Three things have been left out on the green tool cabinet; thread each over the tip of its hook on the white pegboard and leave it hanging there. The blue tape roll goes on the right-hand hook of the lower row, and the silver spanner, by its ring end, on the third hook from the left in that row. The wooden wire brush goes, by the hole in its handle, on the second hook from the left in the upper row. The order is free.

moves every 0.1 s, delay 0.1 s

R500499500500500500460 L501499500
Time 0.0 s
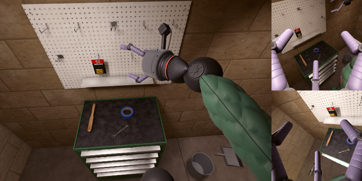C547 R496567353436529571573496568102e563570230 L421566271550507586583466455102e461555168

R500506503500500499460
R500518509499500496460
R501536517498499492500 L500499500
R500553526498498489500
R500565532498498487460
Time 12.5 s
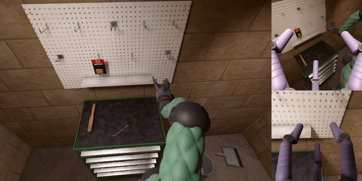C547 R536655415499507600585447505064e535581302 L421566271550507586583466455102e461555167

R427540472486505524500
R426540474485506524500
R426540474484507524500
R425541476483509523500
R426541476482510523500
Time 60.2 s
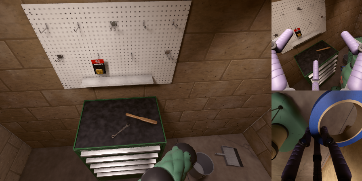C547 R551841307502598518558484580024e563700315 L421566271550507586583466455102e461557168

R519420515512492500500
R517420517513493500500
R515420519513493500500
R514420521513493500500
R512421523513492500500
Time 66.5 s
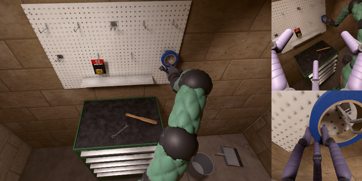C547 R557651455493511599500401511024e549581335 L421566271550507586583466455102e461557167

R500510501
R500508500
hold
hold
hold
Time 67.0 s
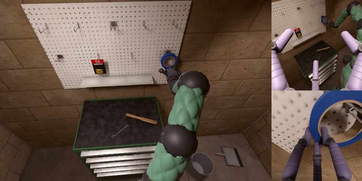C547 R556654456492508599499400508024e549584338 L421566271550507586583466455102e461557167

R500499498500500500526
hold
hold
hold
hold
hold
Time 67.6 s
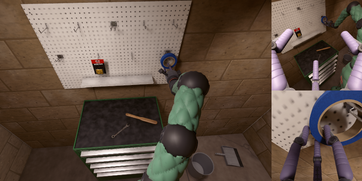C547 R556655457492508599499400508050e549585338 L421566271550507586583466455102e461557167

hold
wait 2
R501497491
R501496482
R502495469
R499497459499500499500
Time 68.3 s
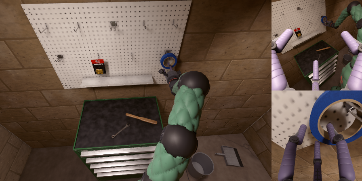C547 R557655455492509599499400509050e549584337 L421566271550507586583466455102e461557167

R488506451494499492500
R474519447488498484500
R458530448483495476500
R448537451480493472500
R442539454478491471500
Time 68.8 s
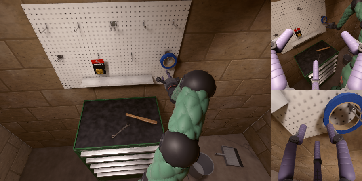C547 R550659436493520598485403518050e547575328 L421566271550507586583466455102e461557168

R440540456477490471500
R439541457477488472500
R439541458476485473500
R438542459476483474500
R438542460476481475500
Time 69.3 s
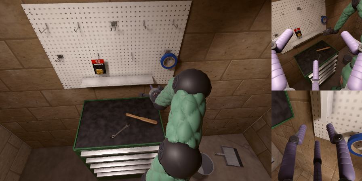C547 R526676419495552586445427540050e539570323 L421566271550507586583466455102e461557167

R438543461477480476500
R439543462477479478500
R439544463476477479500
R440546463476476481500
R440548464476475483500
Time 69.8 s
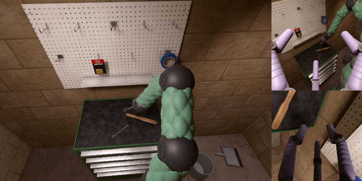C547 R501695403496578562414465538050e530571330 L421566271550507586583466455102e461557168

R442550465476474484500
R446552467476474487500
R450552470477473489500
R456554473478474491500
R461556476478474493500
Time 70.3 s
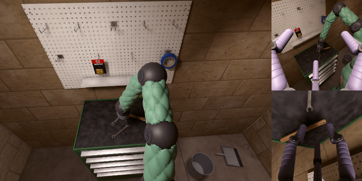C547 R476718389499596528400497507050e510585349 L421566271550507586583466455102e462557167

R469555480480476495500
R477549484482479497500
R486536489488485499500
R493520494493491500500
hold
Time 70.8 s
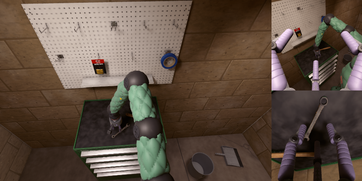C547 R465739382501600503403502477050e500601357 L421566271550507586583466455102e462557167

hold
R501498498500500500500
hold
R500500499
R499510498
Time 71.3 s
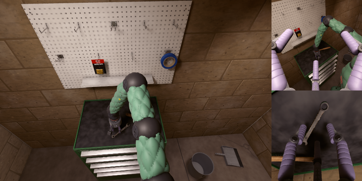C547 R465740382501600502403501475050e500602358 L421566271550507586583466455102e462557167

R499521498
R499526497
R500525498
R501522499
R501519499
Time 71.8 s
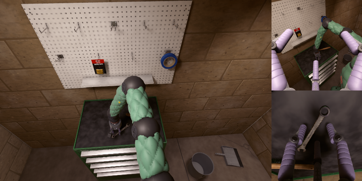C547 R464748381501600502403501475050e498608360 L421566271550507586583466455102e462557167

R501513499
hold
hold
hold
hold
hold
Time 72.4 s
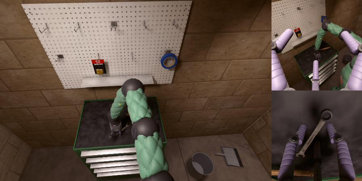C547 R464753381501600502403501475050e497613361 L421566271550507586583466455102e462557167

hold
hold
R500498500
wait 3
R501498499500500500460
R501498499500500500460
R501498499500500500460
hold
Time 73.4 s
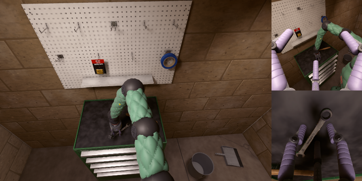C547 R464753382501600502403501475048e497613361 L421566271550507586583466455102e462557167

R500499498500500500460
R500499498500500500465
hold
hold
hold
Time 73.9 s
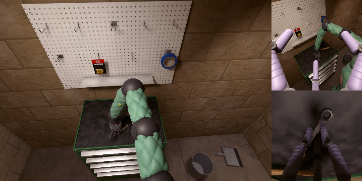C547 R464753381501600502403501475020e497613361 L421566271550507586583466455102e462557167

hold
R501491497
R501482495
R502466494502502500500
R504453492503504500500
R508437495506508501500
R513427498507512501500
